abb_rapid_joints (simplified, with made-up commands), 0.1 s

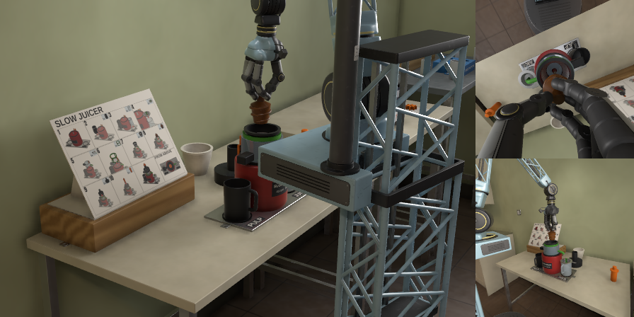R joints 21 9 4 129 3 43 -95, 506 -122 372, 1 4 -100, 23 97 5, 19, tips 0 -15 174, 30 2 175, 0 27 178, -30 2 175. Torso joints 571. Base. Camera -1005 1423 957, 68 -65 -35, -69 -73 0
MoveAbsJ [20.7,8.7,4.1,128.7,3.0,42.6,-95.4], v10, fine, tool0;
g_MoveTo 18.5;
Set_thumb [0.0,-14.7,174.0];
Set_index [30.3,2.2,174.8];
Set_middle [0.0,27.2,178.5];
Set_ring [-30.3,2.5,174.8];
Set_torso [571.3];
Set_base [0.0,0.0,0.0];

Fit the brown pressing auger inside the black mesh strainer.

MoveAbsJ [20.7,8.2,4.3,129.6,3.2,42.7,-95.4], v80, fine, tool0;
g_MoveTo 3.8;
Set_thumb [0.0,-8.3,171.7];
Set_index [30.3,2.6,174.8];
Set_middle [0.0,13.5,173.7];
Set_ring [-30.3,2.9,174.8];
Set_base [0.1,0.0,0.0];
